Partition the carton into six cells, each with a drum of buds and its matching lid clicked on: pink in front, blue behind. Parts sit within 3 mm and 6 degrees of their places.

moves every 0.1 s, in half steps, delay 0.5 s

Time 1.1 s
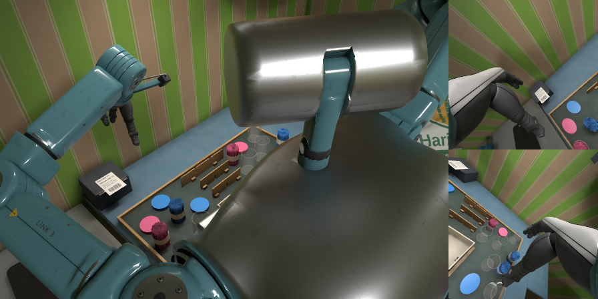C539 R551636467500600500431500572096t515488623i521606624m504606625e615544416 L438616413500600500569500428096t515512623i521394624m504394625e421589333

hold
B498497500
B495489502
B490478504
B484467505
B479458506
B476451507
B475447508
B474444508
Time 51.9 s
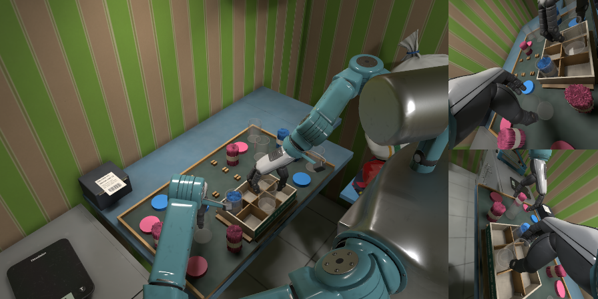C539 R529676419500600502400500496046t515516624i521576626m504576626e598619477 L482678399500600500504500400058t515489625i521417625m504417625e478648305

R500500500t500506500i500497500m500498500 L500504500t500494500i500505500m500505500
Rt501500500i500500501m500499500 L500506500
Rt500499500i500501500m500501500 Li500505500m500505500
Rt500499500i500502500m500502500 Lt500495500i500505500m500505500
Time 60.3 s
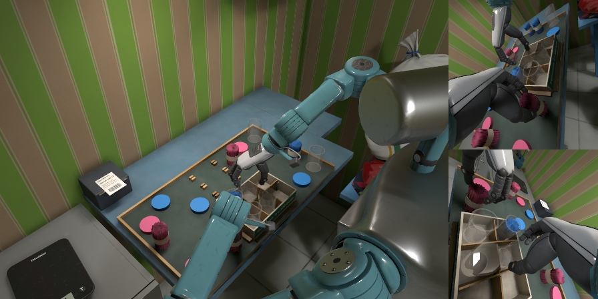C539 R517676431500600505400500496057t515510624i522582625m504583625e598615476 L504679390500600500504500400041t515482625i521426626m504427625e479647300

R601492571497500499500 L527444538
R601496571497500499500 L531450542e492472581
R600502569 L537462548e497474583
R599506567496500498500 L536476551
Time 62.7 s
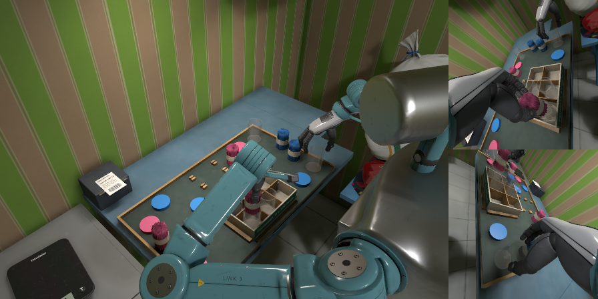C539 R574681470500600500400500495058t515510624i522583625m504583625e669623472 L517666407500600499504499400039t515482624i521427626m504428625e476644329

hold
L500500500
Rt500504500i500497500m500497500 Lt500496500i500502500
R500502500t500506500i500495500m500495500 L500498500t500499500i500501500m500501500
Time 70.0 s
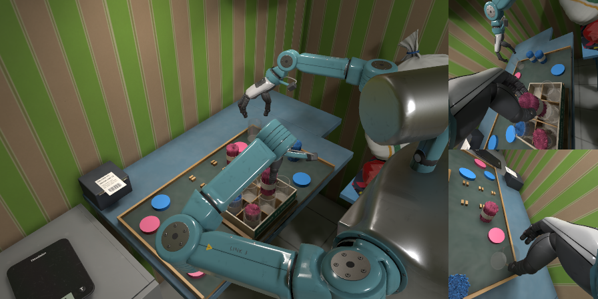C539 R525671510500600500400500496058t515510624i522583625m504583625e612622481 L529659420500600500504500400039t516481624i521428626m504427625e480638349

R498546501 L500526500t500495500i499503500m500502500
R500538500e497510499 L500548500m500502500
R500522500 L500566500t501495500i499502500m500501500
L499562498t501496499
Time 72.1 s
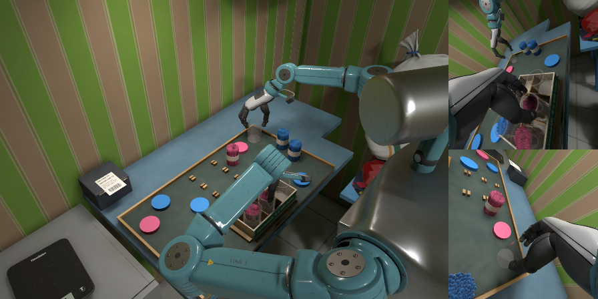C539 R525682510500600500400500496048t515513625i521577625m504576625e611626481 L529675420503600499504499400047t515485624i521423625m504423626e481648343

R506468390 L376520514501500502500
R505474386e518466499 L379528515
R506482383e512468497 L396538512
R506488383e498476497 L422544509501500502500
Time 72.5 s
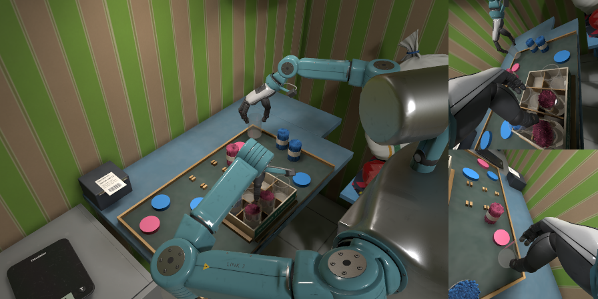C539 R525671502500600500400500496046t516517624i521577625m504577625e617619482 L514672421502600499504499400065t515493624i521413625m504414625e477644336

R506494383e488480495 L452544505
R504498387e478482494 L476538502
R504504400e475484493 L492526502
R505512416 L500516500
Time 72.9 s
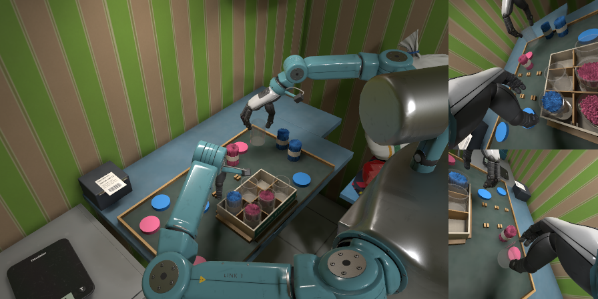C539 R526665478500600501400500496046t515516624i521576625m504576625e622612482 L487676425501600500504500400065t515493624i521413625m504414625e477644331

R502518443 L503506501
R501522467
R501518486
R501512497 L500500500
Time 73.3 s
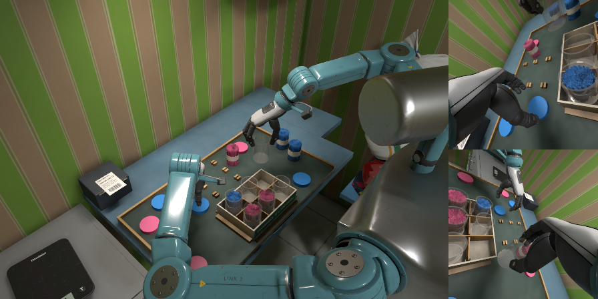C539 R527664454500600501400500496046t515516624i521576625m504576625e618608481 L478685426501600500504500400065t515493624i521413625m504414625e477647330

R500506500
hold
hold
R501516502498498501500 L500514500499500503500
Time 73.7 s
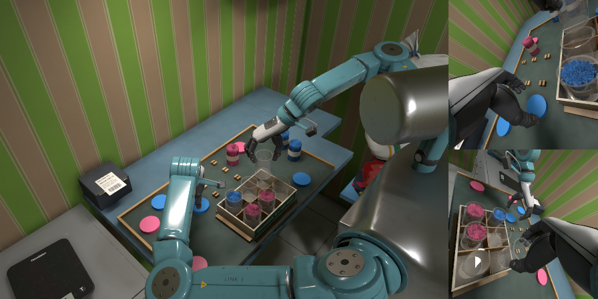C539 R527667443500600500400500496046t515516624i521576625m504576625e614609481 L478686426501600500504500400065t515493624i521413625m504414625e478647330

R501534502497498502500 L500528500
R501548502 L501540502
R501554502 L498544501
R500546500 L500536500
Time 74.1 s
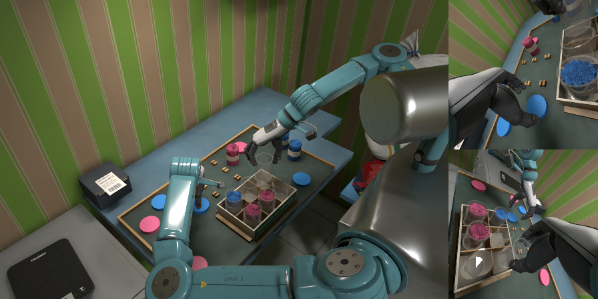C539 R527669443500600500400500496046t515516624i521576625m504576625e614610481 L478686426501600500504500400065t515493624i521413625m504414625e478647330

R500532500 L500520500
R500516500 L500508500
hold
hold
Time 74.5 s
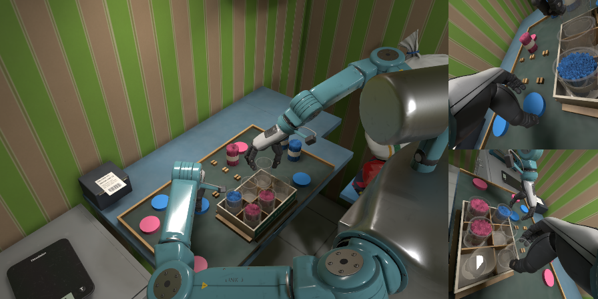C539 R528676443499600498400499495046t515516624i521576625m504576625e614615481 L478693426500600500504500400065t515493624i521413625m504414625e479651330

hold
R500502500t500506500i500497500m500498500 L500504500t500493500i500505500m500505500
R500500500t500501500i500500501m500499500 L500506500
Rt500499500i500501500m500501500 Li500505500m500505500
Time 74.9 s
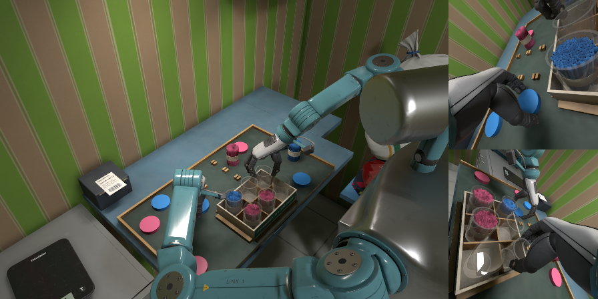C539 R528682443499600499400499495046t515516624i521576625m504576625e614618482 L478697426499600500504500400065t515493624i521413625m504414625e479652330

R500500500t500498500i500502500m500502500 Lt500495500i500505500m500505500
Rt500498500i500502499m500503500 Lt500501500i499500500m500505500
R500496500t500497500i500503500m500503500e500490500 L499500498t500500501i500501500m500501500
R500478500t500496500i500505500m500505500 L499486498t500494500i500503500m500501500
R502456503t500497500 L500466500t501488499i500507499m500502499
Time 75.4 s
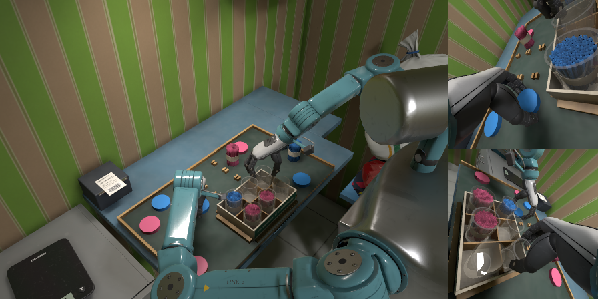C539 R528682443499600499400499495047t515515625i521577626m504577626e614618482 L478697426499600500504500400056t515488624i521417625m504417625e479652330

R519440524 L507442500t501485498i500508499m500503499
R539438547 L518426499497500499500i500508499m500504499e488462507
R560448576 L535418496490500499500t501487498i500510499m500506499
R574464596502500499500 L551416491486500499500
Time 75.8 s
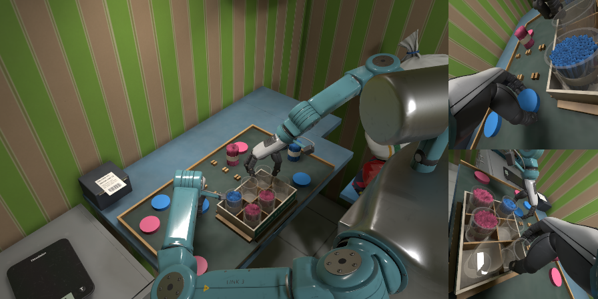C539 R528681443499600498400499495053t515512625i521580626m504580626e614616482 L478697426499600500504500400056t515489625i521418625m504419625e479652330

R582482605 L568424490483500498500
R581492603502500499500e601516490 L576438488481500499500
R572504592e580512486 L576460488481500499500
R558512575502500499500 L567480489481500499500
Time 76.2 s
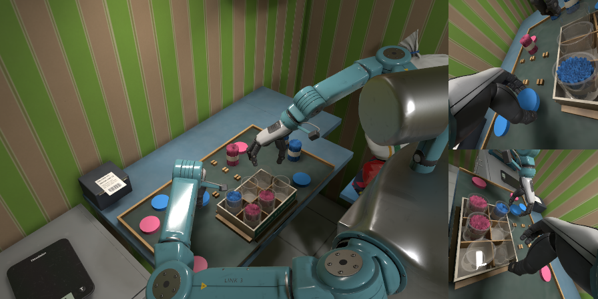C539 R533669450499600499400499495058t515510625i521583626m504583626e627611482 L481684425500600498505498400052t515486624i521419625m504419625e477645332

R539522551 L546500492487500498500
R523528531 L528518496492500498500
R508522514502500499500 L511518498
R502514503 L502512499
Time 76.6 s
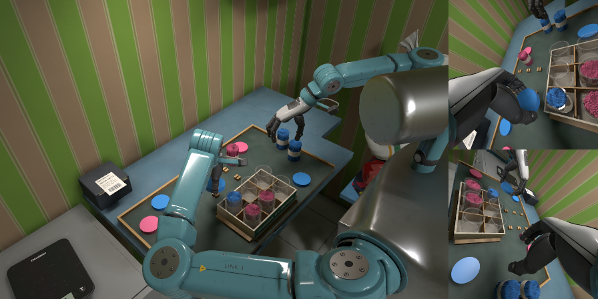C539 R550665472499600499400499495058t515510625i521583626m504583626e648614481 L495669422500599486505486401052t515486624i522420625m504420625e477638340

R500506500
R500502500
hold
hold
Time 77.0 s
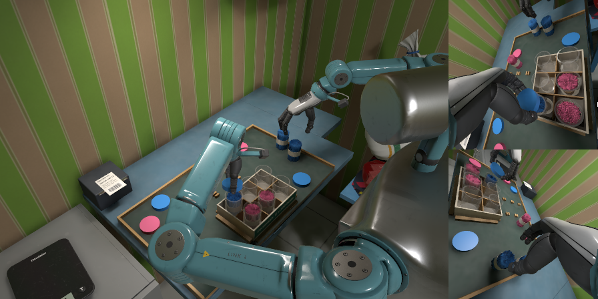C539 R558670482499600500400499495058t515510625i521583626m504583626e653617479 L504670421501597477504477403052t515486624i522420625m504420625e478637343

R500514500t500503500i500498500m500497500 L500512500
R500530500t500504500m500499500 L502522499501500502500
R502542499t501508499i500496499m500497499 L502522499
R502544499t500501500i500499500m500499500 L502516499
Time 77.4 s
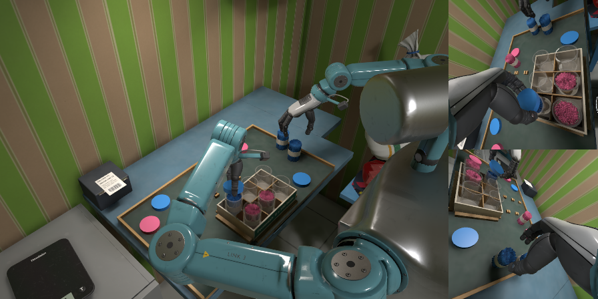C539 R558671482500600500400500495058t515510625i521583626m504583626e653617479 L504671420501597477504477403052t515486624i522420625m504420625e478638343

R500534500t500505500i500496500m500497500 L501510495
R500520500t500498500i500501500m501500500 L499504491503500501500
R500510500 L500504488513500502500
Ri500501500m500501500 L500504488523500500500
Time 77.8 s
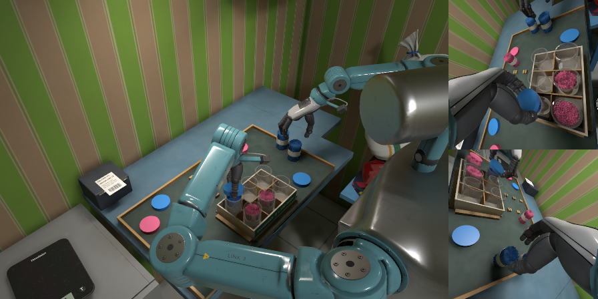C539 R558675482500600500400500495054t515513625i521582626m504582626e653618479 L504674420500597478505478403052t515486624i522420625m504420625e478639343

L500506488529500502500
L499508491529500502500
L501510497
L502510503506500499500
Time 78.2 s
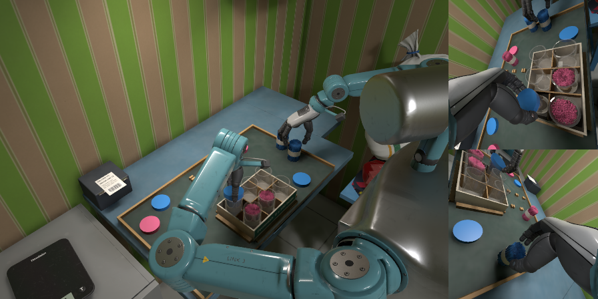C539 R558682482500600500400500495050t515515624i521580625m504580625e653621480 L505676419499598482505482402052t515486624i522420625m504420625e478641339

L503508505
hold
hold
R500502500t500503500i500497500m500497500 Lt500490499i499507500m501503500
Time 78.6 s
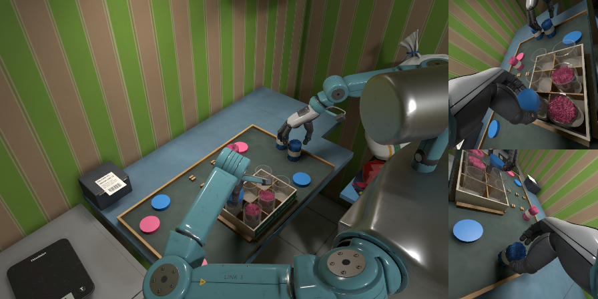C539 R558682482500600500400500495052t515514624i521580625m504581625e653621480 L504678418498600499505500400052t515486624i522420625m504420625e477646329

R500504500t500505500i500495500m500495500 L498504501t500496500i500502500m500501500
Rt500505500i500495500m500495500 Lt500501500i500499500m500499500
Rt500504500i500495500m500495500 Lt500501500i500499500m500499500
Rt500504500i500495500m500495500 L500500500t500502500i500498500m500498500
R500498500t500499500i500499500m500495500 L500496500498500501500t500502500i500497500m500497500
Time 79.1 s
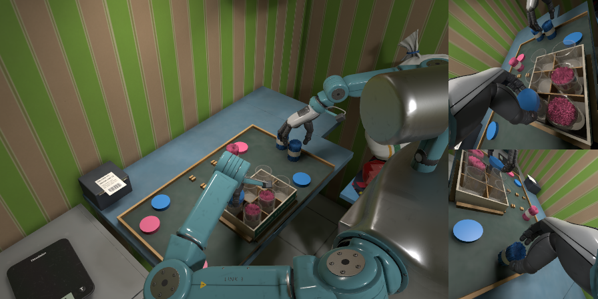C539 R558682482500600500400500495052t515514624i521580625m504581625e653621480 L505678418499600500505500400052t515486624i522420625m504420625e477647329

R500490500i500499500m500499500 L502484503495500499500t500505500i500495500m500495500
R499478498t500505499i500497499 L502474503489500497500
R496464498t501510499i500494499m500499499 L502470496482500497500
R493454492t501512499i500493499m500498499 L502474487480500498500
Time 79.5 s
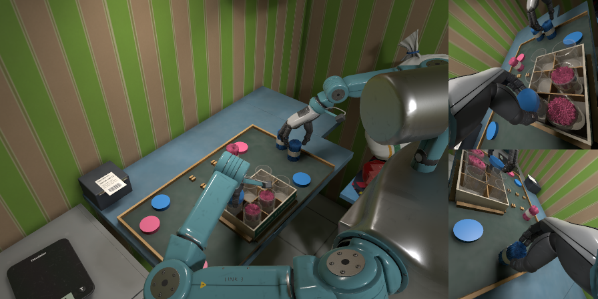C539 R558682482500600500400500495042t515518624i521575626m504574625e653621480 L505679419499600500505500400055t515488624i521418625m504419625e477647329

R484450481499500498500m500497499 L501484467483500498500
R476450470t500511498i499492498m500496499e478474506 L502494452488500500500e489484477
R469454463 L500502461
R464460458 L500512479497500499500
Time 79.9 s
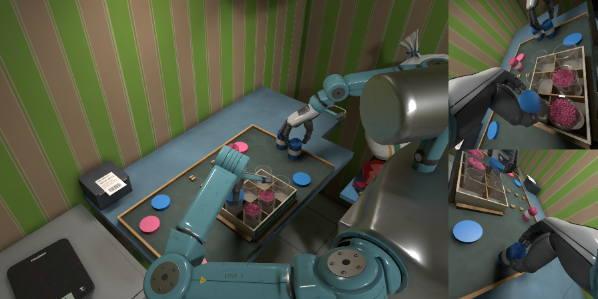C539 R558679482500600500400500495041t515517624i521573625m504573626e653620480 L505675419500600494505494400064t515493624i521414625m504414625e477643334

R463466457t501511498i500492499 L501530495
R462470455 L502544499
R460476451 L501542497
R457480453 L500536493m500496501
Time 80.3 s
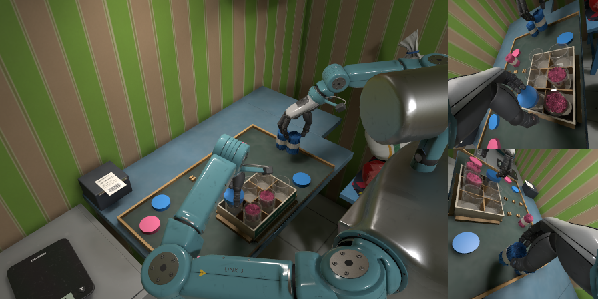C539 R554669477500600500400500495039t515519624i521573625m504573625e649615481 L505672411501599484505484401065t515493624i521413625m504413625e475640331

R455482454e448476502 L500514493i500495501
R457482453e446476499 L500492493i500494501m501494502
R457484451e449476495 L495478491i500495501m501495501
R459486450 L487466482498498501500m501497501
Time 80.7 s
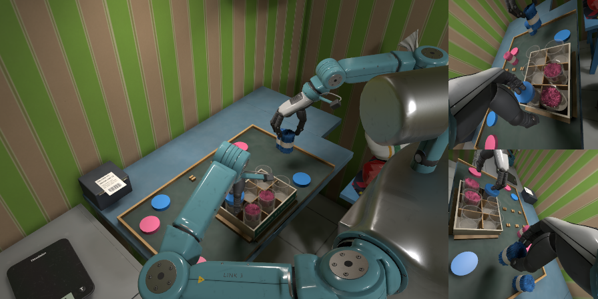C539 R546661467500600500400500495039t515519624i522573625m504573625e640611482 L506674410501599487505487401062t515493624i521417625m504417624e475642329

R459488450501500502500 L470472457503496501500i500501500m500501500
R456490449 L452484433507494500500i500502500
R455492447 L439502415510492501500
R458494448 L434516406513490502500
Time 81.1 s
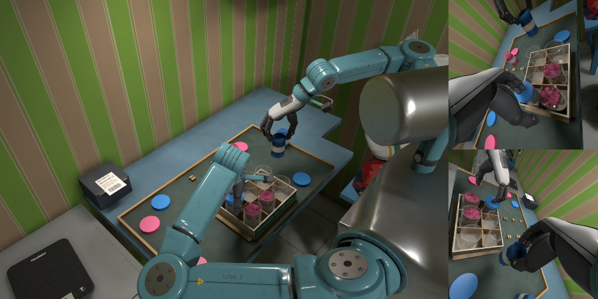C539 R537657457501600500400501495039t515519624i522573625m504573625e628606482 L506673409501599484505484401067t515494624i521412625m504412626e475640329

R458498448e442482480 L433530405513490502500
R459502450 L436540410513490502500
R463506457 L448550426510492501500
R471512466 L462554446505494501500
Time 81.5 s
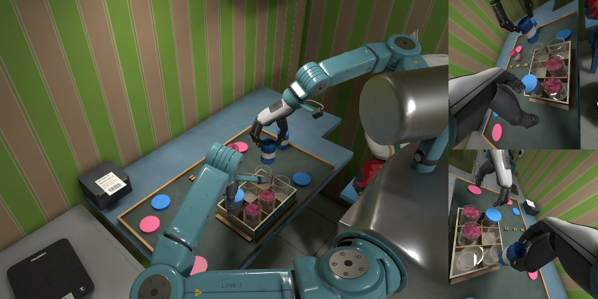C539 R528655446500600500400500495039t515519624i522573625m504573625e616602479 L498668399501599488508488401067t515494624i521412626m504412626e474638311

R483516480 L477550469503496501500
R492518491 L490542487
R499514498t502511498 L498528497
R500510500 L499516498
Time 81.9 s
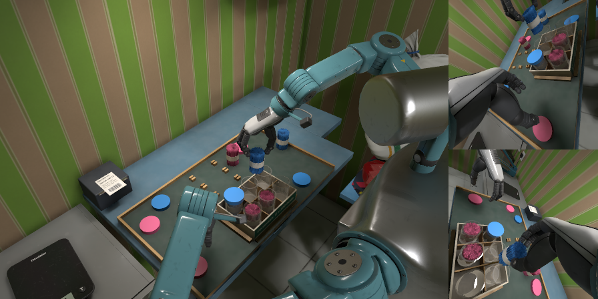C539 R519655435500600501400500495039t515519624i522573625m504573625e604600475 L484675379500600498516498401067t515494624i521412626m504413626e483634283

L500506500
hold
hold
R503506501498502501500t501509499i499494499m501497500 L500514500
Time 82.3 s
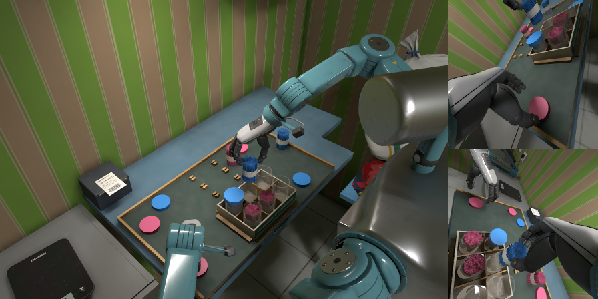C539 R516658431500600500400500495039t515519624i522573625m504573625e600601474 L480685374500600500518500402067t515494624i521412626m504413626e486633278

R505512501t501507499m501498500 L500528500
R503518501497500499500t501506499i499495499 L500540500
R500524500t501506499i499496499 L500544500
R500546500t501505499m500499499e495518503 L500536500
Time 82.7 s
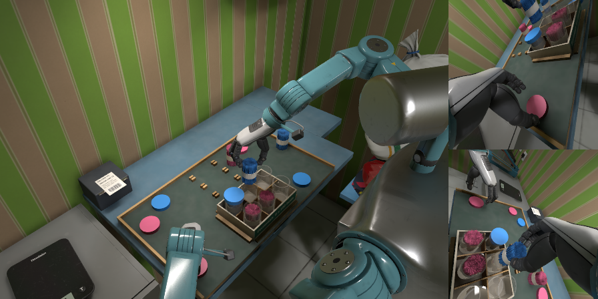C539 R516659431500600500400500495039t515519624i522573625m504573625e600602474 L480686374500600500518500402067t515494624i521412626m504413626e486634278

R499566498t501505500 L501522502
R499564498t500505500i500497500
R500548500m500499500 L500502500
R500524500
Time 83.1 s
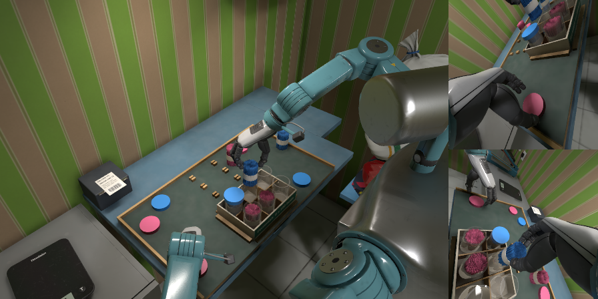C539 R516662431500600499400500496040t516518624i521573625m504573626e600604475 L480693374500600500518500402067t515494624i521412626m504413626e486636278

R500508500t500504499
hold
hold
R500498500t500503500i500497500 L500502500t500496500i500502499m500503499
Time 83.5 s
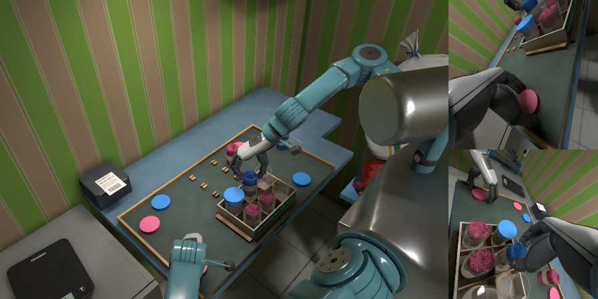C539 R516674431500600499400500496040t516518625i521573625m504573625e598610475 L480697374500600500518500402067t515494624i521412626m504413626e486637279

Rt500501500i500499500m500499500 L500504500t500494500i500504499m500505499
R500498500t500499500i500501500m500501500 Li500505500m500505500
R500498500t500499500i500502500m500502500 Lt500495500i500506500m500505500
Rt500498500i500503500m500503500 Lt500496500i500506500m500505500
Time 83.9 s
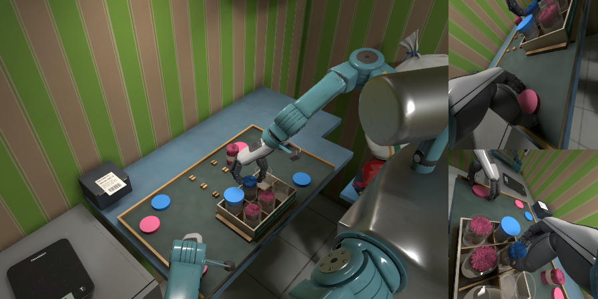C539 R516676431500600499400500496040t516518624i521573626m504573625e598611476 L480697374500600500518500402067t515494624i521412626m504413626e486637279

R500496500t500498500i500503500m500503500 L500498500t500501500i500505500m500505500
R498484508t500496500i500506500m500506500 L500482500t500498500i500501500m499500500
R494470522t500498500 L501460502t501492500i500503500m499500500
R488462546m500503500 L512436512498502501500t501485499i500505500m500501500
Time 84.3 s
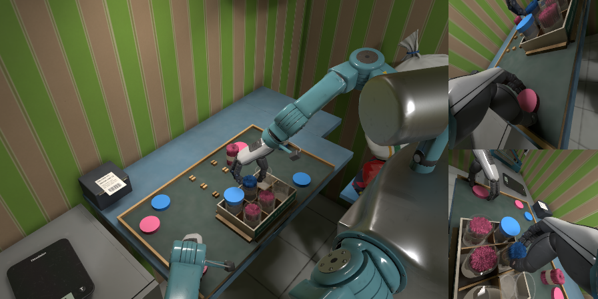C539 R516676431500600499400500496042t516517624i521574626m504574625e598611476 L480697374500600500518500402057t515489624i521417625m504417625e486637279

R480462569i500501500e521482504 L526422524496504500500t501485498i500507499m500503499e483490526
R474470591 L545420546492506498500i500510499m501505499e468500556
R472478607502500499500 L563424561489506497500m500506499e458514591
R469488613 L576436571487508498500i499510499e456520623
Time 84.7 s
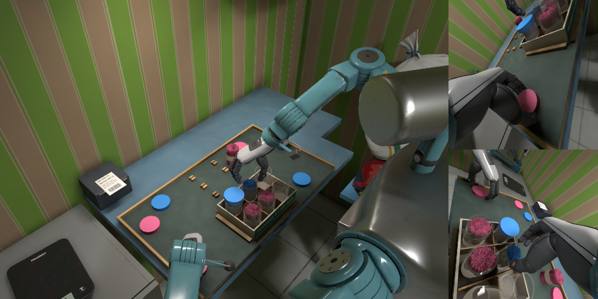C539 R516673432500600499400500496050t516514624i521579626m504579625e599609476 L480695374500600500518500402055t515489624i521420625m504420625e486636278

R470496612 L582448577486508499500t501487499
R474508598 L584462581486508499500
R479514579503500501500 L584472581486508499500
R486522552 L576486571487508498500
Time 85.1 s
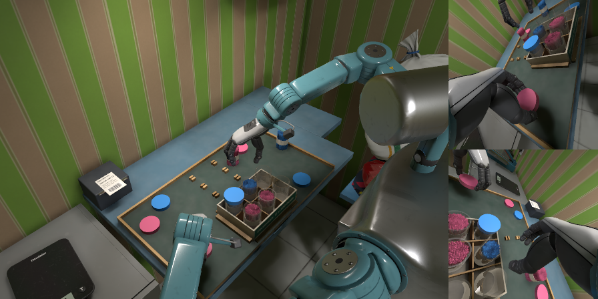C539 R511666448500600499400500496052t515513624i521581626m504580625e603608477 L487679381501600496515496401052t515486624i522420625m504419625e480636290

R492524530 L565496560489508497500
R495520512 L545510541
R498512504 L527520526497502499500
R500506500 L512518512
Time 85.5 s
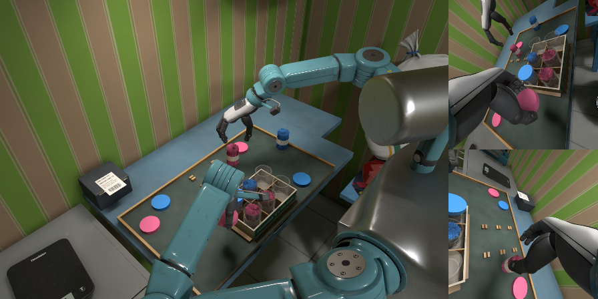C539 R505666471501600499400500496052t515513624i521581626m504580625e600613477 L505668397501599485509485401052t515487624i521420625m504420625e474638322

L504514502
Lt500486498m501505499
hold
hold
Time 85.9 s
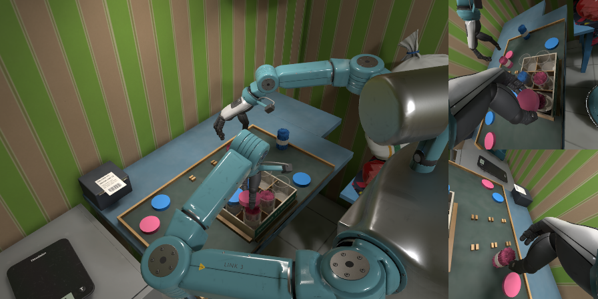C539 R504671476500600500400500496052t515513624i521581626m504580625e599617477 L517669408501598478505478402052t515487624i521420625m504420625e477639339

R499514498 L500512500496500500500
R499530498 L499524498
R499542498 L500524500
R500544500e497514499 L501516497498502501500
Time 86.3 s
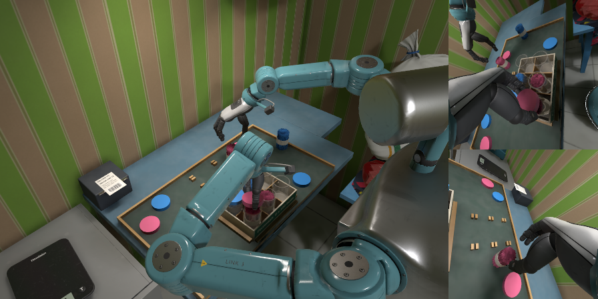C539 R504671476500600500400500496052t515513624i521581626m504580625e599617477 L518671409501598478504478403052t515487624i521420625m504420625e477640339

R502536499 L501508495
R500522500 L501504490502500499500
L500504488513498499500
L500504488524500502500
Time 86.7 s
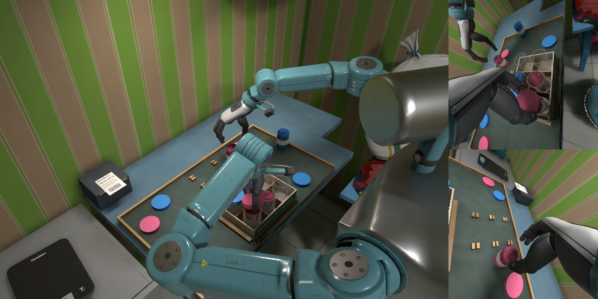C539 R504675476500600500400500496052t515513624i521581626m504580625e599619477 L518674408501597476504476403052t515487624i521420625m504420625e477642339

L500506488529500502500
R502500499 L499506491528500500500e497514444
L500508500519500501500
L500512507
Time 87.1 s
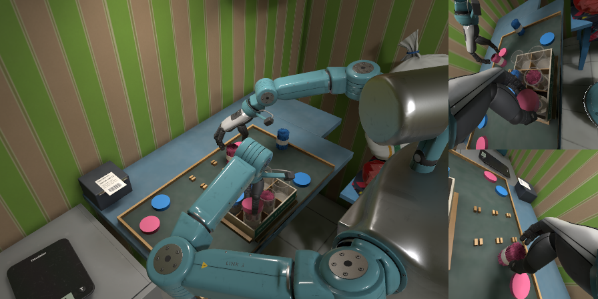C539 R504682476500600500400500496052t515513624i521581626m504580625e598621477 L518676407501597477504477403052t515487624i521420625m504420625e477643336

hold
hold
hold
R500502500t500505500i500495500m500495500 Lt500493500i500504500m500502500
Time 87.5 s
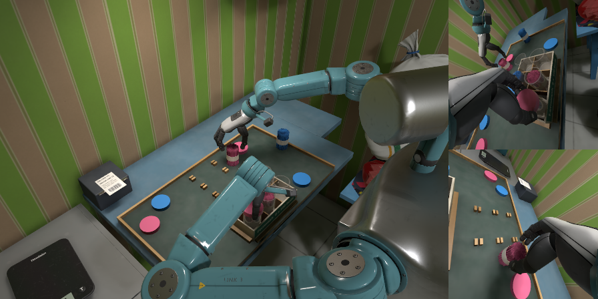C539 R504682476500600500400500496052t515513624i521581626m504580625e599621477 L518677406500600497504497400052t515487624i521420625m504420625e476646325

R498504501 L501504502t500501500i500501500m500501500
R498504501t500505500i500494500m500495500 Li500499500m500499500
R500502500t500504500i500493500m500495500 Lt500501500i500498500m500498500
Rt500504500i500493500m500495500 L500500500t500501500i500497500m500497500
